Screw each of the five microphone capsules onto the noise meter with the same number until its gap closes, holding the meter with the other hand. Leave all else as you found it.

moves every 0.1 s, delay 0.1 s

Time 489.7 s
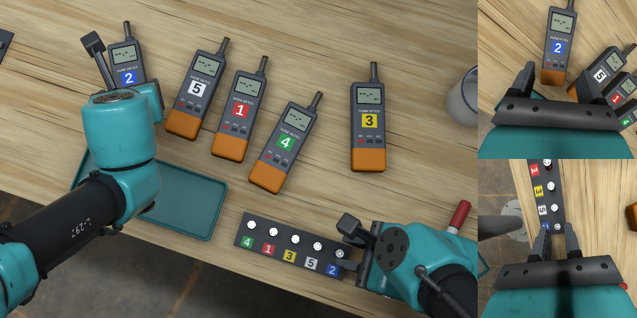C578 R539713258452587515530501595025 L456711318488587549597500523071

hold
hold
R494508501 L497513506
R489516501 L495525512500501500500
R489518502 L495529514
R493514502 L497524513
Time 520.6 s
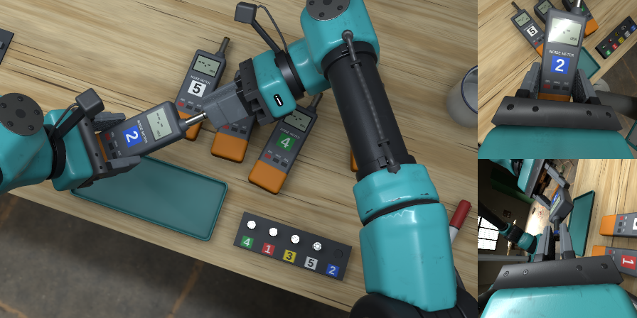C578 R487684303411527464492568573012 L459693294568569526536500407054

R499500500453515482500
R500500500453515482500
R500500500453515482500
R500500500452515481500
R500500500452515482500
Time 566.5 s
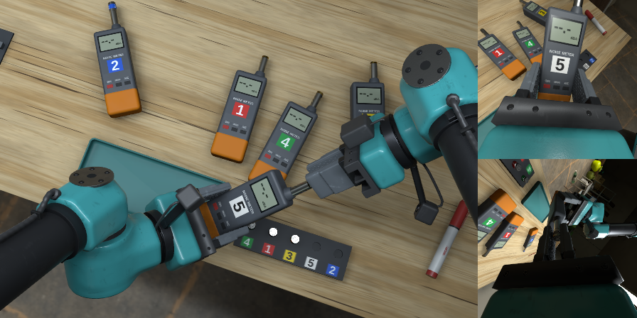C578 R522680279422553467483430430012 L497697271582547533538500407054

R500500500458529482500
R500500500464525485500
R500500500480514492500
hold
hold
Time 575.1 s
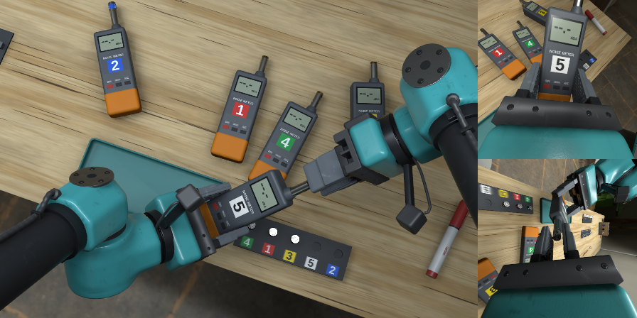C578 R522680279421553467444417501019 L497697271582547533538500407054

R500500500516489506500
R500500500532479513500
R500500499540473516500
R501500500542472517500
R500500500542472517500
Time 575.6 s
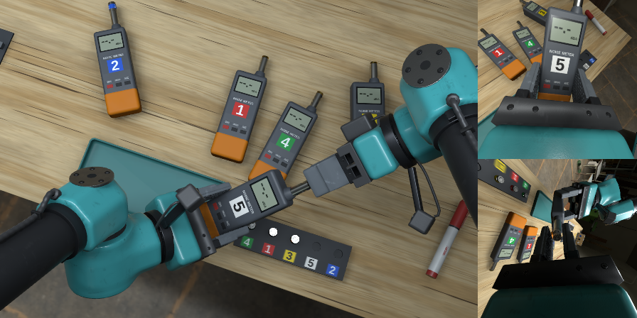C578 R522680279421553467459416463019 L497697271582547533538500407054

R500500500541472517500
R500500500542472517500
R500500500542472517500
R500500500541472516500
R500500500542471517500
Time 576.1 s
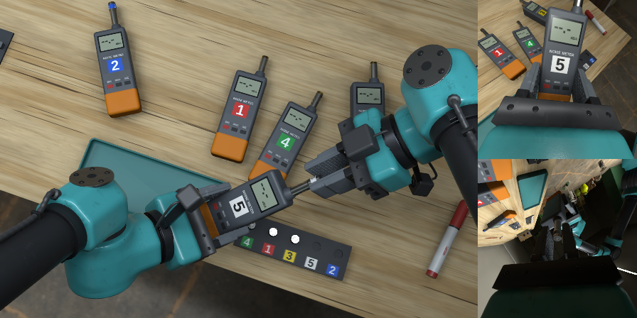C578 R522680279421553468522475406019 L497697271582547533538500407054

R500500500542471517500
R500500500542472517500
R500500500542472517500
R500500500542472517500
R500500500541472517500
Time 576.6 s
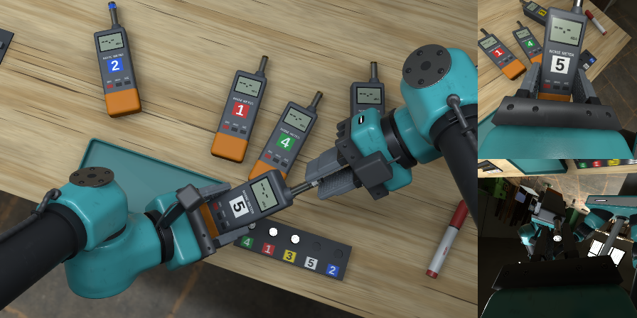C578 R522680279421553468561555443019 L497697271582547533538500407054

R500500500541472516500
R500500500541472516500
R500500500542472517500
R500500500541472517500
R500500500541472517500
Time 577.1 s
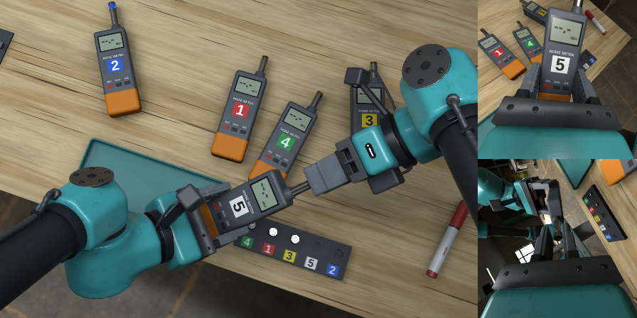C578 R522680279421553468543584532019 L497697271582547533538500407054

R500500500542472517500
R500500500542472516500
R500500500542472516500
R500500500541472517500
R500500500541472517500
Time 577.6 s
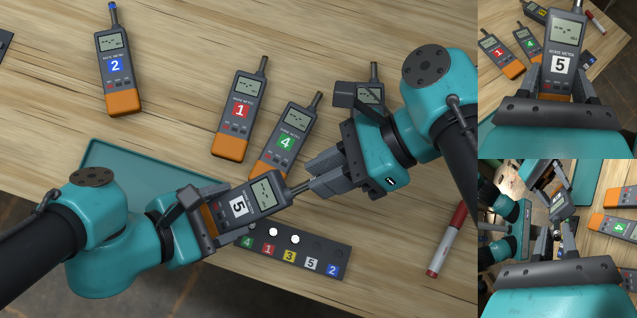C578 R522680279422553467492544590019 L497697271582547533538500407054

R500500500541472517500
R500500500541472516500
R500500500542472517500
R500500500543472517500
R500500500532479513500
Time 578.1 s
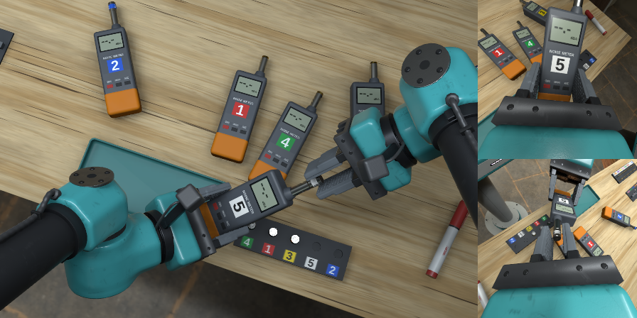C578 R522680279422553467444463574019 L497697271582547533538500407054

R500500500516489506500
hold
hold
R500500500500500500489
hold
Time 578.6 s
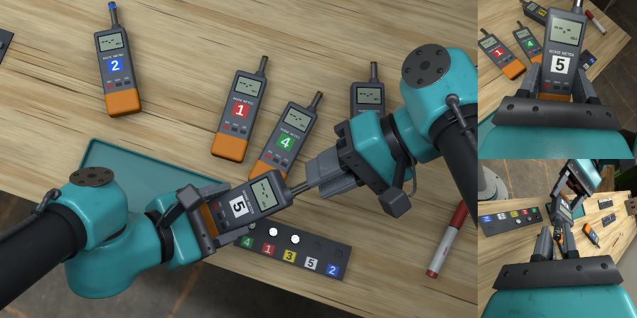C578 R522680279422553467438432539019 L497697271582547533538500407054

hold
hold
R500500500490507496500
R500500500474518490496
R500500500463525485500
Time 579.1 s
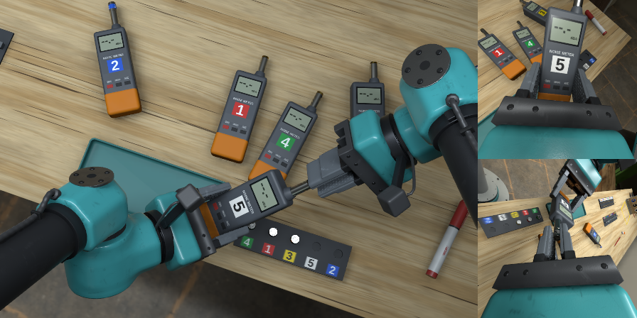C578 R522680279422553467438433541012 L497697271582547533538500407054

R500500500459528483500
R500500500458528483500
R500500500459528484500
R500500500458529483500
R500500500458528483500
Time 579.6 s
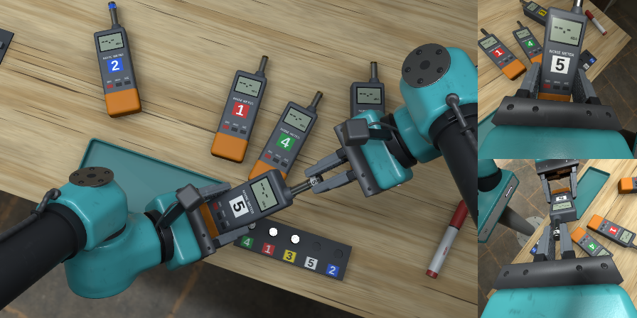C578 R522680279422553467466507594012 L497697271582547533538500407054

R500500500458528483500
R500500500458529483500
R500500500459528483500
R500500500459528483500
R500500500459529483500
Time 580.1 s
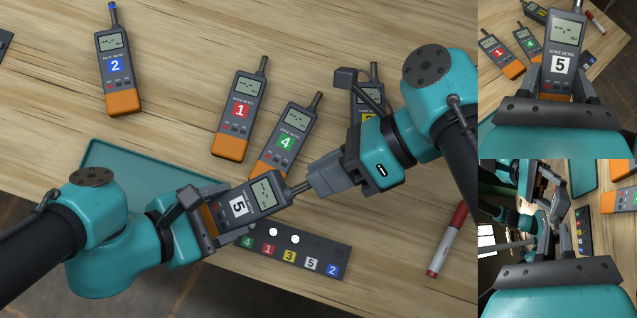C578 R522680279422553467525575561012 L497697271582547533538500407054

R500500500459528483500
R500500501459528483500
R500500501459528483500
R500500500458529483500
R500500500458529483500
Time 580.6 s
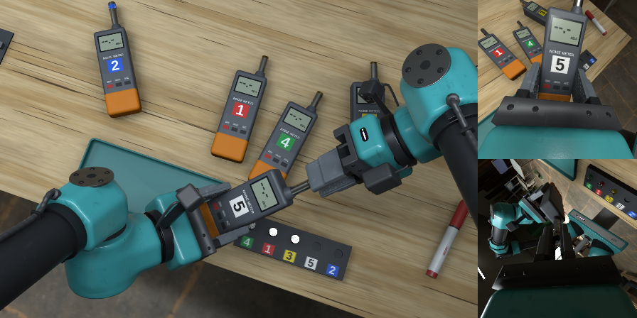C578 R522680279422553467560578482012 L497697271582547534538500408054

R500500500459528483500
R500500500459528483500
R500500500459528483500
R500500500459528483500
R500500501458528483500
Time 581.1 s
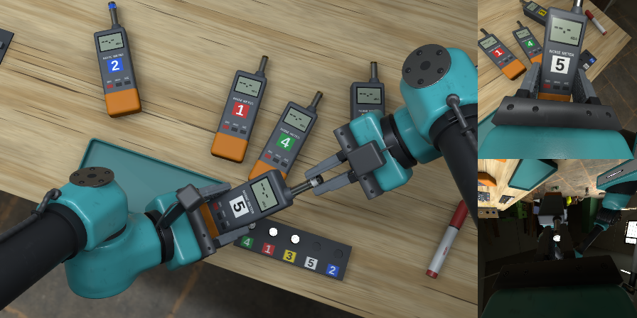C578 R522680279422553467541505409012 L497697271582547533538500407054

R500500500459528483500
R500500500460528483500
R500500500459528483500
R500500500459529483500
R500500500459529483500
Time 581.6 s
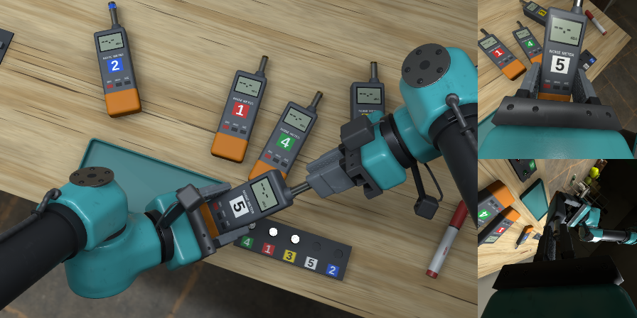C578 R522680279422553467484432429012 L497697271582547533538500407054

R500500500459528483500
R500501501462526485500
R500500500478516491500
R500500500492505496500
hold
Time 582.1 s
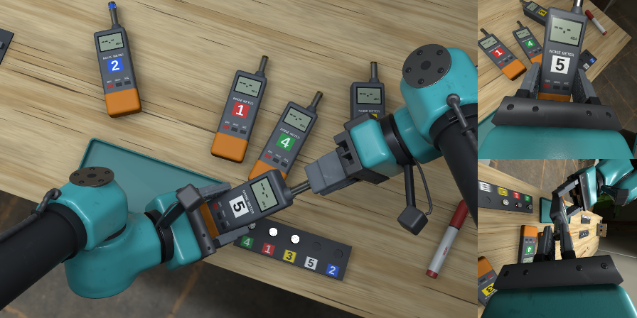C578 R522680279421552468445417499012 L497697271582547533538500407054

R500500500500500500500
R500500500501500500510
R500500500501500500507
R500500500500500500500
hold
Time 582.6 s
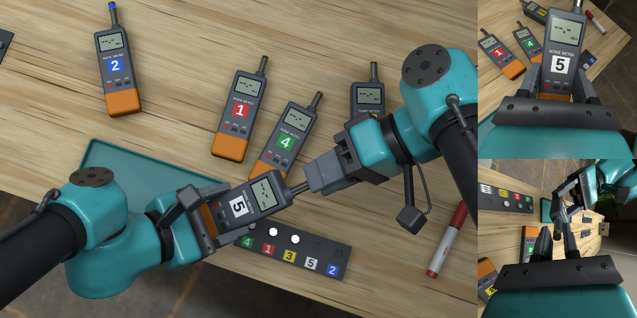C578 R522680279422553468444417500022 L497697271582547533538500407054

R500500500504497501500
R500500500519487508500
R500500500534477514500
R500500500540473516500
R500500500541472517500
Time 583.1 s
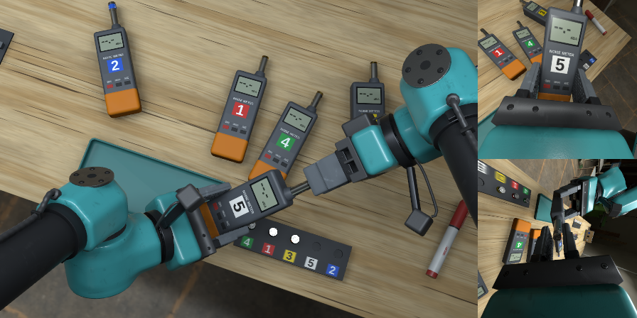C578 R522680279422553467456416468019 L497697271582547533538500407054

R500500500542472517500
R500500500542472517500
R500500500542472517500
R500501500542472517500
R500500500542472517500
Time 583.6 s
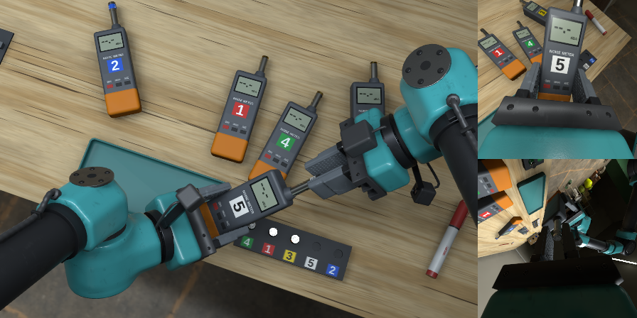C578 R522680279421553468507456411019 L497697271582547533538500407054

R500500500541472516500
R500500500541472516500
R500500500542472517500
R500500500542471517500
R500500500542471517500
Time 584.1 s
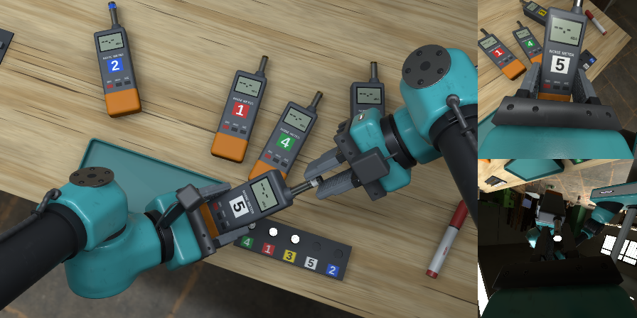C578 R522680279421553468558544431019 L497697271582547533538500407054

R500500500542472517500
R501500500542472517500
R500500500541472516500
R500500500541472516500
R500500500542471517500
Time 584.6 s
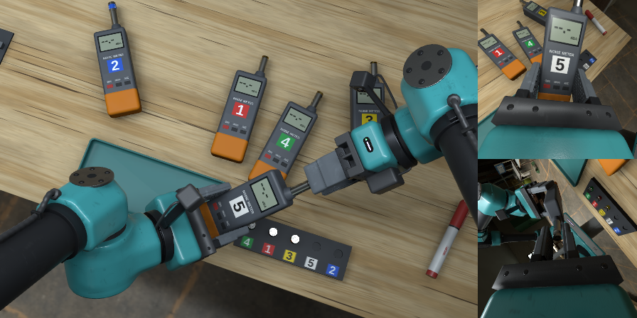C578 R522680279421553468550585517019 L497697271582547533538500407054

R500500500542471517500
R500500500541472517500
R500500500542472517500
R500500500541473517500
R500500500541472517500
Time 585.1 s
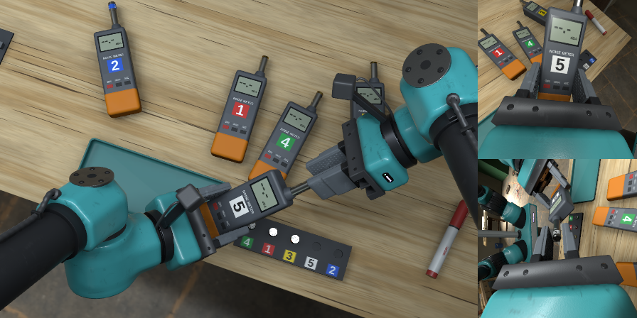C578 R522680279422553467496548588019 L497697271582547533538500407054

R500500500542472516500
R500500500542472516500
R500499500542472517500
R500500500541472517500
R500500500540472516500
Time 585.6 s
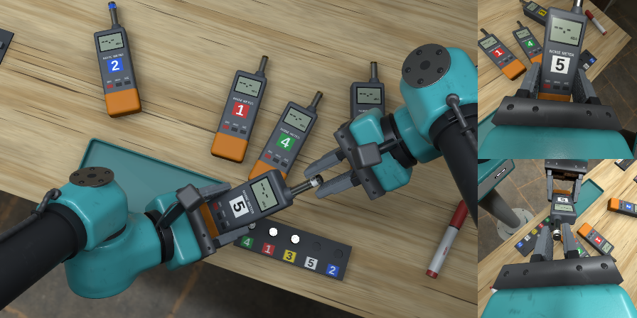C578 R522680279422553467446467577019 L497697271582547533538500407054

R500500500529480512500
R500500500513492505500
hold
R500500500500500500489
hold
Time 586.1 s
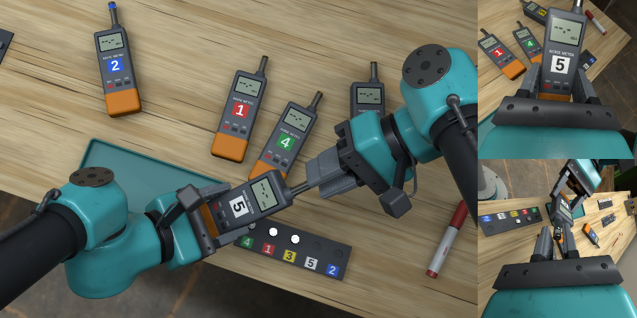C578 R522680279422553468438432538019 L497697271582547533538500407054

hold
hold
R500500500499501500500
R500500500487509495496
R500500500471520488500
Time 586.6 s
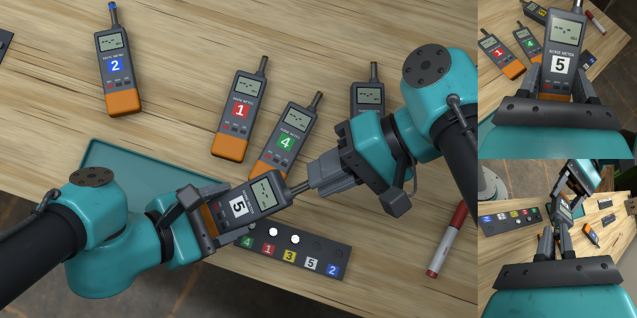C578 R522680279422553468438432539013 L497697271582547533538500407054

R500500500461526484500
R500500500459527484500
R499500500459528483500
R500500500459528483500
R500500500459528484500
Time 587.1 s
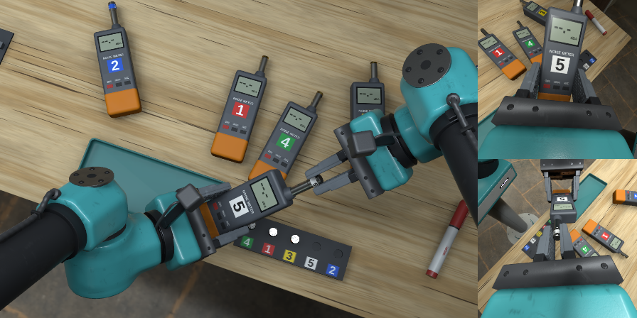C578 R522680279422553467458495591012 L497697271582547534538500407054

R500500500458528483500
R499500500458528483500
R499500500459528483500
R500500500458529483500
R500500500459529483500
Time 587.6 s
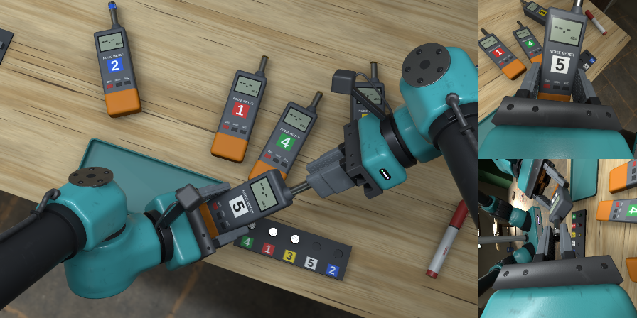C578 R522680279422553467516568571012 L497697271582547534538500408054

R500501500458529483500
R500500500458528483500
R500500500459528483500
R500500500459529483500
R500500500459528483500
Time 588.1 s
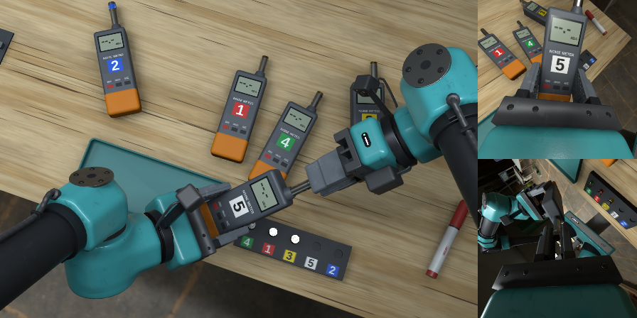C578 R522680279422553467557582496012 L497697271582547534538500408054

R500500501458528483500
R500500501458528483500
R500501500459528483500
R500500500459529483500
R500500500459528483500
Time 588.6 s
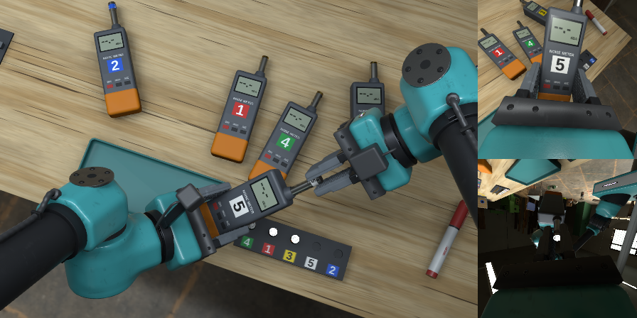C578 R522680279422553467548518414012 L497697271581547534538500408054

R500500500458528483500
R500500500459528483500
R500500500459528483500
R500500500458529483500 L500499500500500499500
R500500500459528483500
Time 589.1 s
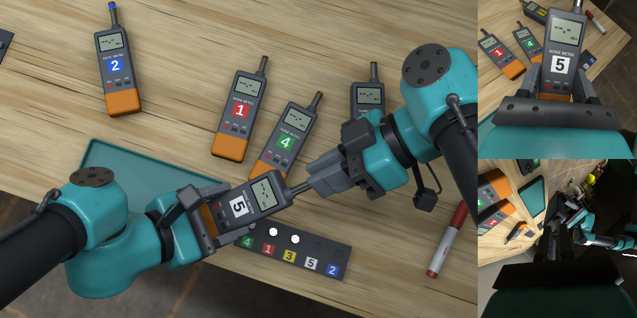C578 R522680279422553467493440420012 L497697271582547533538500407054

R500500500458529482500
R500501500459528483500
R500501500465524485500
R500500500481513492500
hold
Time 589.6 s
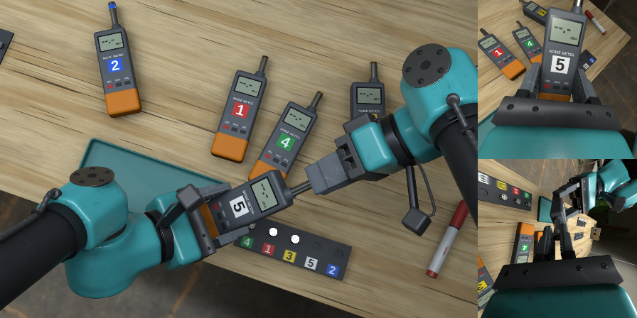C578 R522680279422553467446416494012 L497697271582547533538500407054

hold
R500500500501500500510
R500500500500500500507
hold
hold
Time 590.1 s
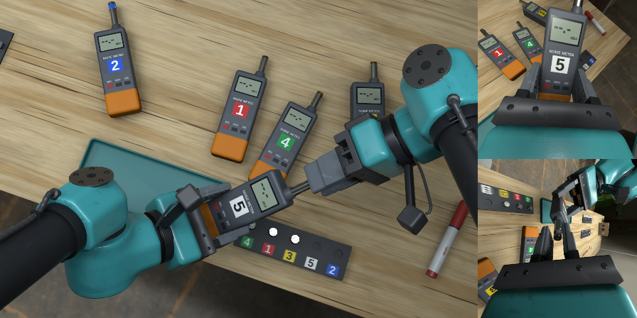C578 R522680279422553467444417500023 L497697271582547533538500407054

R500500500502499500500
R500500500514491505500
R500500500530480512500 L500500500
R500500500540473516500
R500500500542472517500
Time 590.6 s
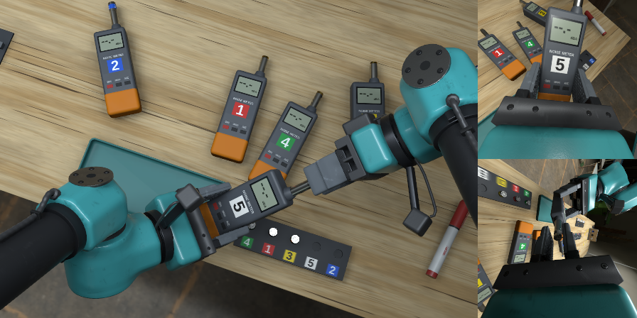C578 R522680279422553467450415483019 L497697271582547533538500407054

R500500500542472517500
R500500500541472517500
R500500500541471517500
R500501501542471517500
R500500500541472517500
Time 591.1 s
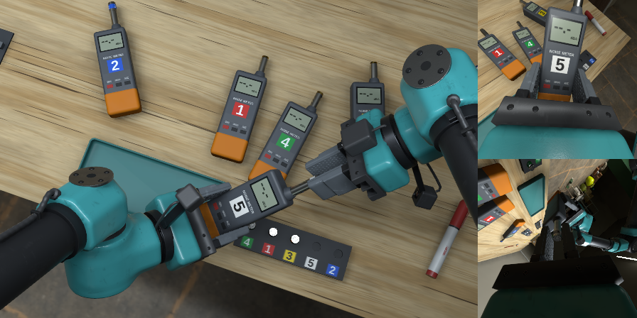C578 R522680279422553467509458410019 L497697271582547533538500407054

R500500500542472517500
R500500500541472517500
R500500500541472517500
R500500500541472517500
R500500500541472516500
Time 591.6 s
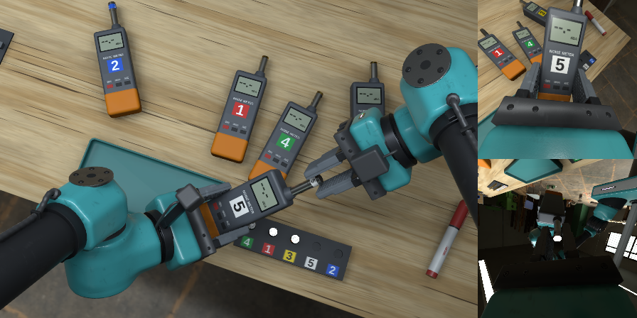C578 R522680279421553467556539427019 L497697271582547533538500407054

R500500500542472517500
R500500500542472517500
R500500500541473516500
R500500500541472516500
R500500500541472517500
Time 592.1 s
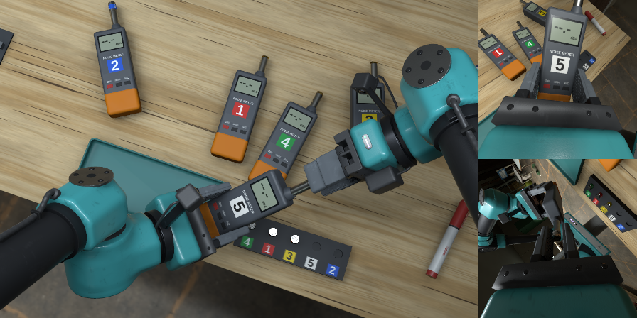C578 R522680279422553468553584511019 L497697271582547533538500407054

R500500500541472517500
R500500500542472517500
R500500500541472516500
R500500500541472516500
R500500500541473516500
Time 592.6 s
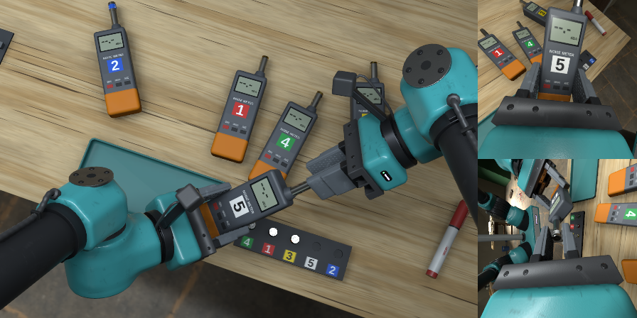C578 R522680279422553467500553585019 L497697271582547533538500407054

R500500500542472517500
R500500500540472517500
R500500500541472517500
R500500500541473516500
R500500500528482511500
